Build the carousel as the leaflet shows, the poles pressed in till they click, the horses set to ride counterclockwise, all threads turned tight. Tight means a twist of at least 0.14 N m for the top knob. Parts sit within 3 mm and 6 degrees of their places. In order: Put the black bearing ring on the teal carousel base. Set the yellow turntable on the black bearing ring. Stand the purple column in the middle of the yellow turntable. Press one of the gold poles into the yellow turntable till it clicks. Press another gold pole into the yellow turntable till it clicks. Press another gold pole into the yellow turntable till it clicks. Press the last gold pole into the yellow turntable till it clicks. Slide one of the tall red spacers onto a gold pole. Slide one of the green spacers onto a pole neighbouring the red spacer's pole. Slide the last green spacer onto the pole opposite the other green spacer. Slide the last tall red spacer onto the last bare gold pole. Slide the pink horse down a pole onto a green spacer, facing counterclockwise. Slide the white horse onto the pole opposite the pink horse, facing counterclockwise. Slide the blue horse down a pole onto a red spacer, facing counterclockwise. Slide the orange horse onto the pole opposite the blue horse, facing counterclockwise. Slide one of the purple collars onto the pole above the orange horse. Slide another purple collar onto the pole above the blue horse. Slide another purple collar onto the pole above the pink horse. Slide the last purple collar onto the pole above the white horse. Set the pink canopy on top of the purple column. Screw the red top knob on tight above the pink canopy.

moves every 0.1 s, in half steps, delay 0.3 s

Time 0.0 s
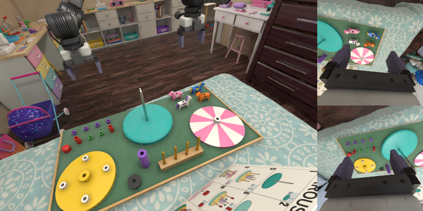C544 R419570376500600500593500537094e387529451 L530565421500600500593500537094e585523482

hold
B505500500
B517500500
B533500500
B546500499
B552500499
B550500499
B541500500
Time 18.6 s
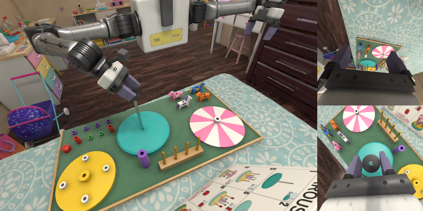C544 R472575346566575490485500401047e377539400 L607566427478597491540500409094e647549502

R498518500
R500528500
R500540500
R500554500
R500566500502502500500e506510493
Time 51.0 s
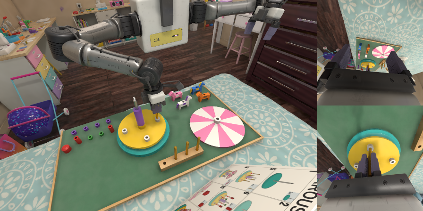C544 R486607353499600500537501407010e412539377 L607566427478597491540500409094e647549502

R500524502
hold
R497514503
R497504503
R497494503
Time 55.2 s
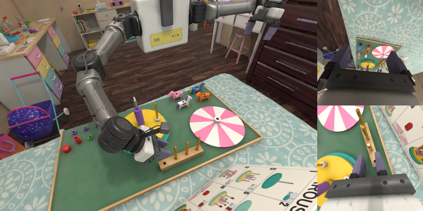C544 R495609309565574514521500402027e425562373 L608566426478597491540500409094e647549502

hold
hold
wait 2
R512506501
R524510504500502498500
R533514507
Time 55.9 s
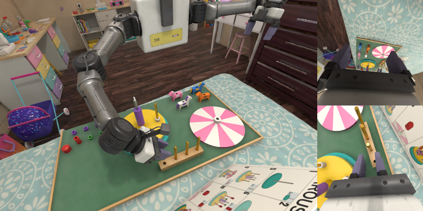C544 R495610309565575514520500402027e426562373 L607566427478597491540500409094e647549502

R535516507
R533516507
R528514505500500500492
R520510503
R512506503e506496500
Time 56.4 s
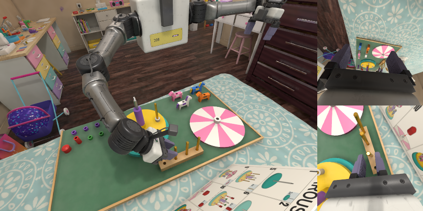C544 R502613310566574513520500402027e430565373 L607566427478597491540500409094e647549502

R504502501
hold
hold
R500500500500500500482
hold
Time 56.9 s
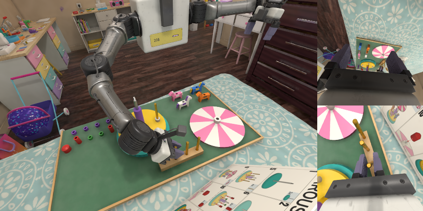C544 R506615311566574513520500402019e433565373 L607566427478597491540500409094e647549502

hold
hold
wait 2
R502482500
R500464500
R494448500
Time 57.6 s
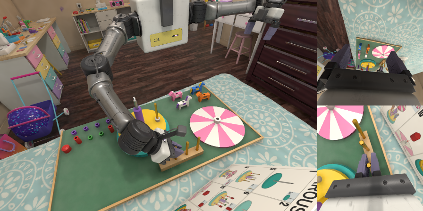C544 R506615311566574513520500402009e433565373 L607566426478597491540500409094e647549502

R483446504
R456456511
R430470517
R412476521e416480520
R405476523e415480526
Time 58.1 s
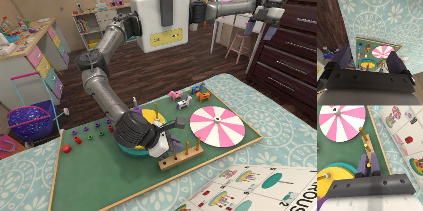C544 R503604311566574513520500402009e425559373 L608566426478597490540500409094e647549502

R405476525e418486529
R407476524e424488532
R420482521e436490531
R434486516
R456498511
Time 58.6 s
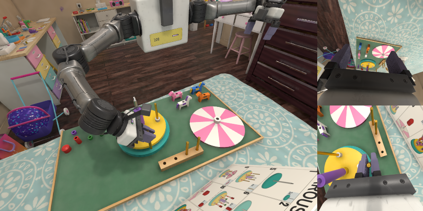C544 R481598317566574513519500402009e406555379 L607566426478597490540500409094e647548502

R476506506
R491508504
R496506501
R498504500
hold
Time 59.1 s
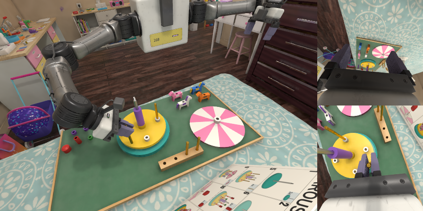C544 R466596321566574513520500402009e394554385 L607566427478597490540500409094e647549502

hold
hold
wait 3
R509502506
R521504514
R530504518
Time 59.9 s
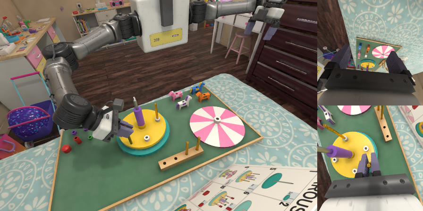C544 R465597321566574513520500402009e394554385 L607566427478597491540500409094e647549502

R536502522502500500500
R536502522
R536504522
R530506520
R523504514
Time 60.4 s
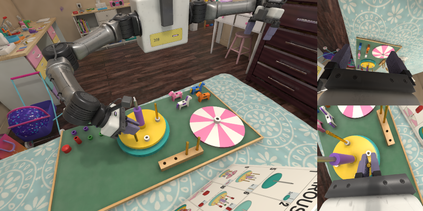C544 R471597325566574514520501402009e394555385 L607566427478597491540500409094e647549502

R513504507
R507506504
R501506502
R500506500
R500508500e500496500
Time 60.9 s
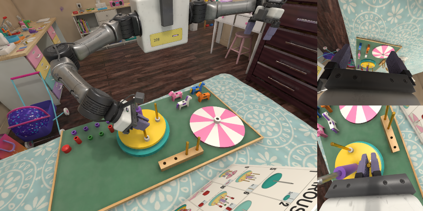C544 R478599329566574514520501402009e395555384 L607566427478597491540500409094e647549502

R500510500
R500512500
R500516500
R500518500
R500522500
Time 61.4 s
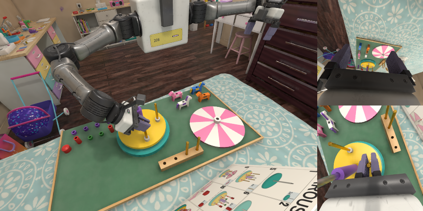C544 R479601329566574514520501402009e396555384 L607566426478597490540500409094e647549502

R500522500
R500522502
R500524502
hold
R499514504
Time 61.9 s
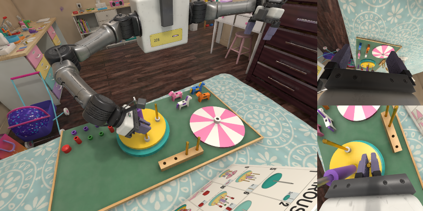C544 R479604329566574514520501402009e396557384 L607566426478597490540500409094e647549502

R499506504
R501496504
R501488502
R500488502
hold
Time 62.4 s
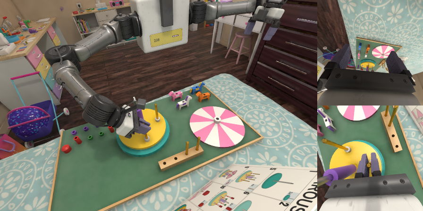C544 R479604329566574514520501402009e396557384 L608566426478597490540500409094e647549502

hold
hold
hold
R500502498
R500506498502500500510
R500504500502500500508
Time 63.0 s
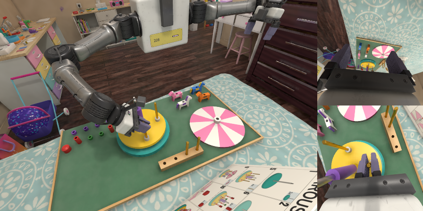C544 R479603329566574513520500402009e395556385 L607566427478597491540500409094e647549502

hold
hold
hold
hold
R500498500500500500507
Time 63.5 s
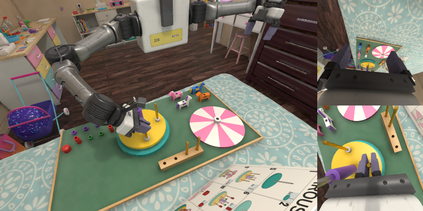C544 R479603329566574514520501402016e396557384 L607566426478597491540500409094e647549502

R500480500
R500456500500500500509
R500430498499500506500e498462500
R505420497497498512500e510454494
R521442489495498519500e532458481
R536478482495500528500
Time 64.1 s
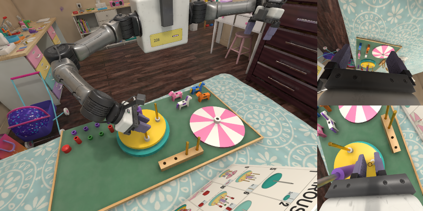C544 R479597329565574514520501402026e395553384 L607566427478597491540500409094e647549502

R548506475493502533500
R554524473493500537500
R555532471493500537500
R553534470493500537500
R553534470492500539500
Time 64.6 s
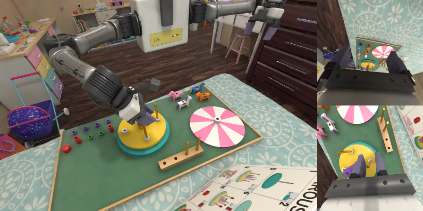C544 R487589325546588510520501402026e411544377 L607566427478597491540500409094e647549502

R553532472491500537500
R548532475492500533500
R541530477493500529500
R529528483495500519500
R517524490498500510500e545504501
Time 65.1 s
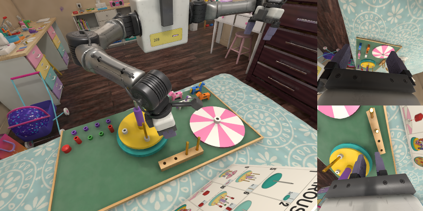C544 R500597317516599504520501402026e434542372 L607566426478597491540500409094e647549502

R505518495e520502501
R503508497
R500506498
R502504500
hold
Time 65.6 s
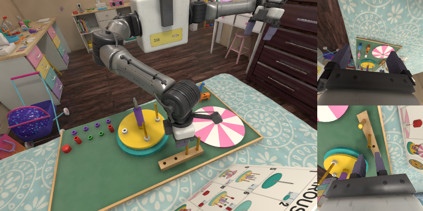C544 R507603314500600501520501402026e450544371 L608566427478597491540500409094e647549502

hold
hold
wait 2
R512514501
R524526504
R530536506
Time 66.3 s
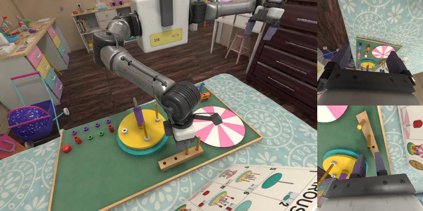C544 R507604313500600501520501402026e451544371 L607566426478597491540500409094e647549502

R526540505
R516546502
R506544500500500500492
R502534500
R500520500
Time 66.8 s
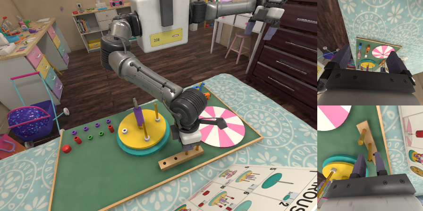C544 R513612314500600501520501402026e457551371 L608566427478597491540500409094e647549502

R500508500
hold
hold
R498500500498500500482
hold
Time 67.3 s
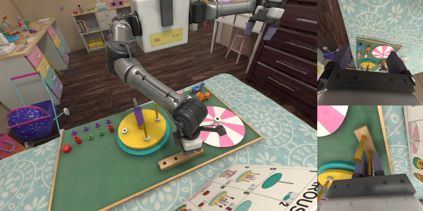C544 R513619314500600501520501402018e458554372 L607566427478597491540500409094e647549502

R500502500
hold
hold
hold
R500482500
R500462502
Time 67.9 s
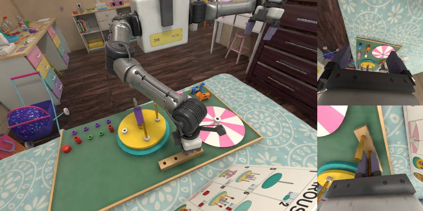C544 R513619314500600500520500402010e458554372 L607566426478597491540500409094e647549502

R500448506
R497450518e478460496
R494464548502500500500e455456497
R491484576
R488492594
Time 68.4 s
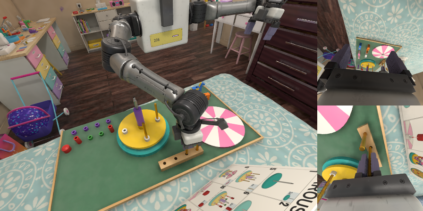C544 R513609316500600500520500402010e454548371 L608566426478597490540500409094e647549502

R486492602
R486492602e450472504
R485494599
R479492590502500500500
R468492578
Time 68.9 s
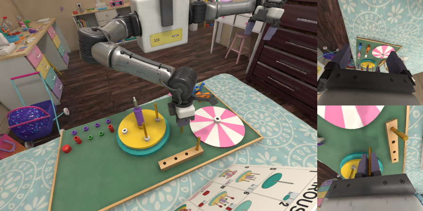C544 R510606338500600500520500402010e440541371 L607566427478597490540500409094e647549502

R455490565
R443488552e438484515
R431488536e431486519
R420488523e419494525
R409490510e412498531
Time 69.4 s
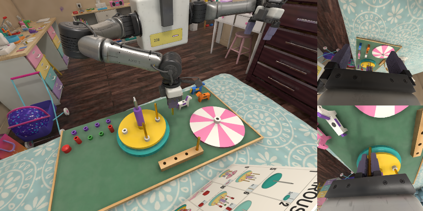C544 R500604361500600500520500402010e423534374 L607566427478597491540500409094e647549502

R403488500
R398486496
R398488495
R408490495
R424494497
